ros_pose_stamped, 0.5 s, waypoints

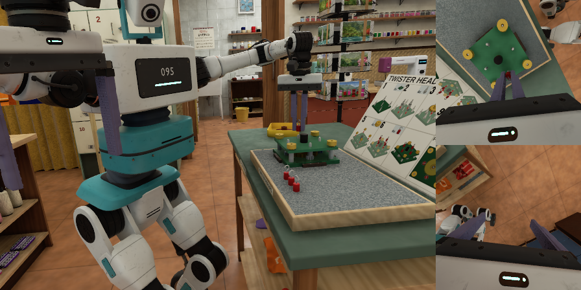R 331 -386 219, 0 0 -100, 0 -100 0, 128. L 406 311 123, 0 0 -100, -98 -21 0, 14. Base. Camera 707 -564 333, -56 78 -28, 82 57 -6
right_pose: {position: {x: 0.3306, y: -0.3863, z: 0.2189}, orientation: {x: -1.000, y: 0.001, z: 0.000, w: 0.000}}
right_gripper: {position: 0.1280}
left_pose: {position: {x: 0.4059, y: 0.3110, z: 0.1232}, orientation: {x: 0.778, y: -0.628, z: -0.001, w: 0.000}}
left_gripper: {position: 0.0145}
base: {forward: 0.0000, left: 0.0000, turn_left: 0.000}

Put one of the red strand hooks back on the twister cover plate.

right_pose: {position: {x: 0.3304, y: -0.3861, z: 0.2185}, orientation: {x: -1.000, y: 0.001, z: 0.000, w: 0.000}}
left_pose: {position: {x: 0.4061, y: 0.3109, z: 0.1102}, orientation: {x: 0.779, y: -0.628, z: 0.000, w: -0.001}}
left_gripper: {position: 0.0003}
